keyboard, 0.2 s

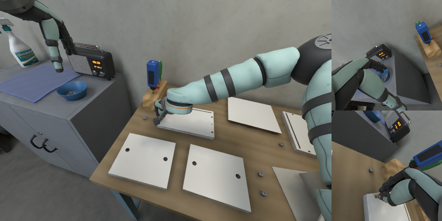R -3 394 386, 3 99 11, -49 -8 87, 0, tips 13 33 104, 19 44 105, 5 48 105. L -223 123 299, 0 100 0, 24 0 -97, 81, tips 13 10 103, 18 -89 104, 3 -90 105. Base. Head -14 32. Camera 440, 3 68 73, 100 -5 0

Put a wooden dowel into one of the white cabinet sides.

R> d1 f2 x1
